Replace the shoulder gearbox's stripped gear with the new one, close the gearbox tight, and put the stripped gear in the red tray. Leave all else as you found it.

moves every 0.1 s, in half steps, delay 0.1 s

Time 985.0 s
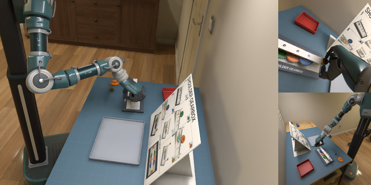C534 R504687499499600500600501491017t516524606i517569608m507543573r490540563l478539557e409639459

R500498504503396499500r500500502
R501496503503406499500r500500502l500500502
R502496501503418499500m500500501
R503496499502428501500l500500501
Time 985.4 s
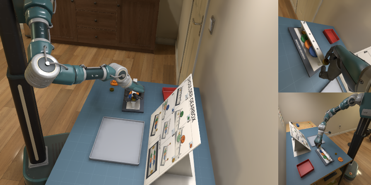C534 R504687500500600499581501559017t516524606i517569608m507543574r490540565l479539559e422614439

R500498500502432501500
R502496501500426500500
R498496504503418499500
R500496506503412499500
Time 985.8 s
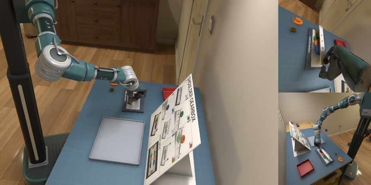C534 R505687499499600499543501590017t516524606i517569608m507543574r490540566l479539559e432605437

R497498507502400501500
R498500506500388500500
R498498506500378500500
R496498505500378500500
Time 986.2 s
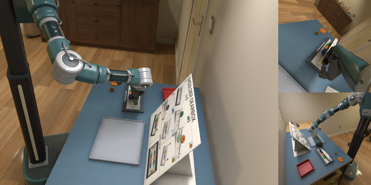C534 R505687500500600500474500597017t516524606i517569608m507543574r490540566l479539559e441614447

R496496505499414502500
R497498501497460501500
hold
hold
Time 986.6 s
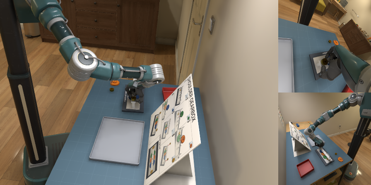C534 R505687501500600501431499572017t516524606i517569608m507543574r490540566l479539559e452617457

hold
Rt501504500i501495500
hold
Rt501504500i501495500
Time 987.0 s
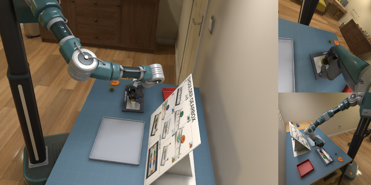C534 R505687500500600500431500573013t517527606i518566608m507543574r490540566l479539559e452617457

Rt500503500
Rt500501501i499500500
Rt500500499i500497498m500500499
Rt500504498i501493497m500500497r500500497l500500498
Rt501507497i502490496l501500497
R497498501500510500500m500500497r500500497
R497498501500536500500t501508497i501490496m500500497r500500497l501501497
